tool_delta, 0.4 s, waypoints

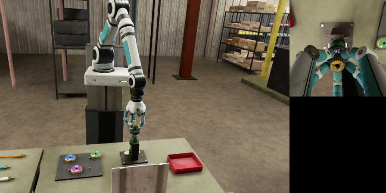R -16 586 1098, -1 100 0, -74 0 67, 33, tips 0 -25 147, 23 -8 146, 14 20 147, -14 19 146, -23 -7 146. Base. Camera 786, 2 35 94, 100 -6 0

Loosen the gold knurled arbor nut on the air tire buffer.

R500499500500500499489t500506500i496502500m496495500r503496500l505501500 B500500500
